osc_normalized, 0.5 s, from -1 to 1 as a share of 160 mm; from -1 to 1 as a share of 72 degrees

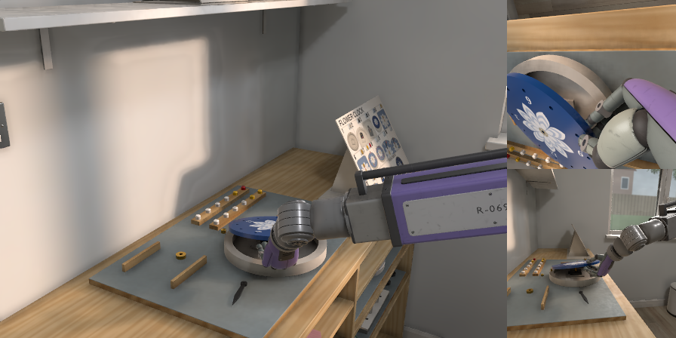R 660 -8 110, 75 -65 -10, -13 0 -99, 4, tips 16 40 120, 22 60 122, 5 58 124, -12 57 117, -28 55 107. Base. Camera 139 887 650, 51 -79 -34, -84 -55 1

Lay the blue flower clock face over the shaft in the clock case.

[-0.037, -0.019, -0.015, -0.006, -0.005, 0.050, 1.00, 0.000, 0.000, 0.000, 0.000, 0.000, 0.000, 0.000, 0.000, 0.000, 0.000, 0.000, 0.000, 0.000, 0.000, 0.000, 0.000, 0.000, 0.000]
